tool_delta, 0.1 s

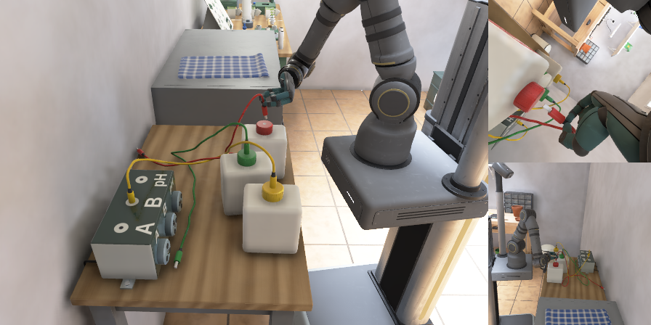R 47 384 815, -88 17 -45, 44 -12 -89, 0, tips 14 31 91, 16 44 92, 5 38 53. Base. Camera 591, 0 57 82, 100 -1 0

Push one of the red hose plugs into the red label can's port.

R502500501501490505500t502507497i501493496m500500500
